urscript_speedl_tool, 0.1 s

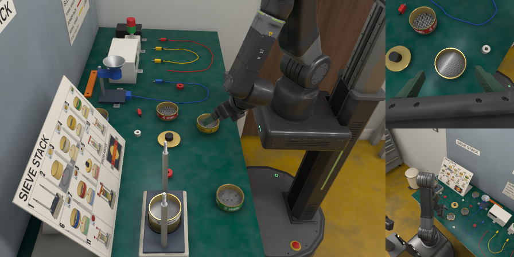R 129 723 849, -39 81 43, 74 1 67, 97. Base. Camera 1602, 4 68 73, 100 -6 0

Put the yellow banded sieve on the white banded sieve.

speedl(in_tool([0.004, 0.000, 0.013, 0.00, 0.00, 0.00]), a=5)
rq_move(29)
set_base([0.000, 0.000, 0.00])
